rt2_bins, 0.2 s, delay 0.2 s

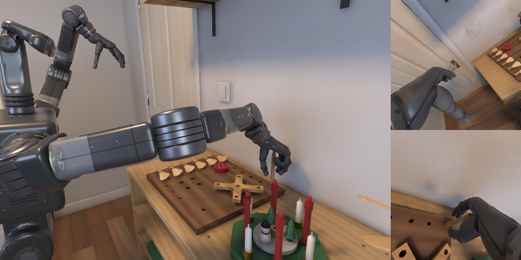R 685 -311 86, 0 0 -100, 94 -33 0, 32, tips 15 23 125, 23 70 126, 6 71 126, -10 40 66, -21 39 59. L 331 305 452, 0 0 -100, -100 0 0, 96, tips 15 12 123, 21 -106 124, 4 -106 125, -13 -107 122, -28 -104 102. Base. Camera 113 -785 437, 49 83 -27, 86 -52 -4

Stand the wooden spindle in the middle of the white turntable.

0 128 128 128 128 128 128 202 128 130 128 128 126 128 128 126 128 128 128 128 128 128 128 128 128 128 128 128 128 0 128 128 128 128 128 128 128 128 128 128 128 128 128 128 128 128 128 128
